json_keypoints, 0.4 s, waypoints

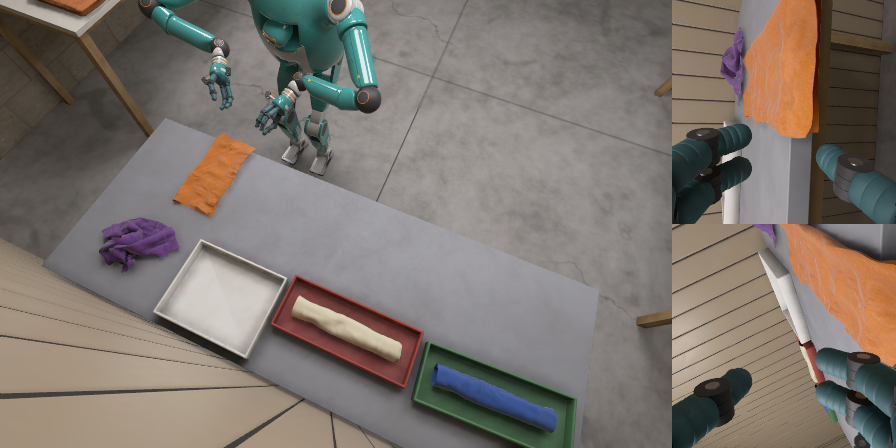R 494 -70 124, 86 50 -15, -30 25 -92, 39, tips 0 -29 146, 12 28 147, -12 28 147. L 478 89 39, 92 -24 -30, -31 0 -95, 40, tips 0 29 146, 12 -28 147, -12 -28 147. Base. Camera 1179 698 1116, -39 -16 -91, -42 91 2
{"right": {"points": [391.8, -129.5, 141.1, 503.5, -77.4, 150.9, 485.5, -62.5, 96.3], "thumb": [0.0, -28.9, 145.6], "index": [11.5, 27.5, 147.0], "middle": [-11.5, 27.6, 146.7]}, "left": {"points": [367.5, 117.8, 75.9, 468.6, 88.7, 10.9, 487.5, 88.6, 67.8], "thumb": [0.0, 29.0, 145.9], "index": [11.5, -28.0, 146.8], "middle": [-11.5, -27.9, 146.7]}, "base": [0.0, 0.0, 0.000]}

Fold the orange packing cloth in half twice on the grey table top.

{"right": {"points": [379.9, -144.3, 112.7, 496.0, -103.1, 103.1, 475.8, -102.2, 47.2], "thumb": [0.0, -28.7, 145.6], "index": [11.5, 27.6, 147.0], "middle": [-11.5, 27.2, 146.6]}, "left": {"points": [367.4, 117.7, 75.7, 468.5, 88.6, 10.8, 487.3, 88.5, 67.4], "thumb": [0.0, 28.8, 145.9], "index": [11.5, -27.6, 146.7], "middle": [-11.5, -27.2, 146.7]}, "base": [0.2, -0.1, 0.000]}
